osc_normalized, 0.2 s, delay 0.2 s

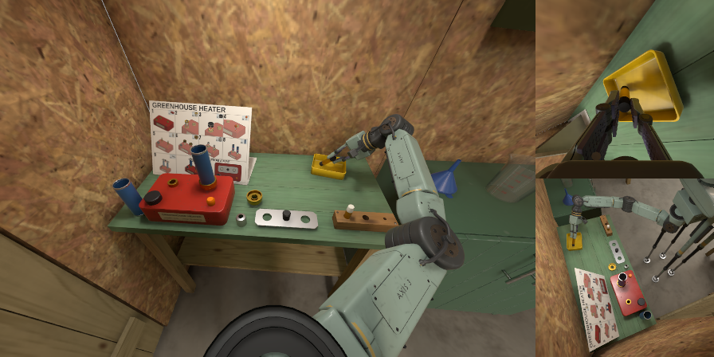R 903 -216 880, 41 50 -77, -49 -59 -64, 18. Base. Head 5 43. Camera 239 7 1354, 73 6 -68, 9 -100 0

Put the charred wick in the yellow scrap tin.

[0.000, 0.000, 0.004, 0.000, 0.000, 0.000, 0.47, 0.000, 0.000, 0.000, 0.000, 0.000]
